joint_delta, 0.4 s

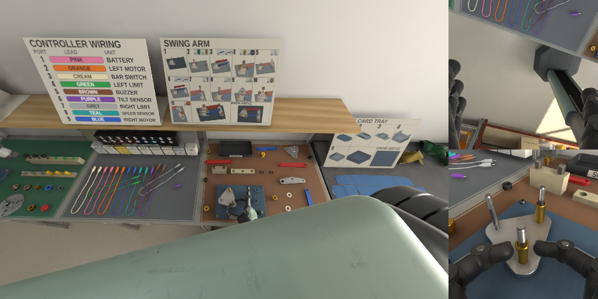R joints -37 27 -36 102 19 12 95, 310 -102 843, 85 39 -35, 43 -90 4, 19, tips 0 -19 129, 23 102 129, 0 18 130, -23 98 133. L joints 9 139 6 117 -77 50 -148, 361 428 1379, 0 0 -100, 0 -100 0, 126, tips 0 76 145, 23 -74 147, 0 -74 147, -23 -74 147. Torso joints 899. Base. Head -13 56. Camera 121 -15 1614, 55 -13 -83, -22 -97 0

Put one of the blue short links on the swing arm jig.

R452492550571458469467512t500493500i500500500m500506500r500504496 L500501500499499501499500 T499 B500500500 E501500
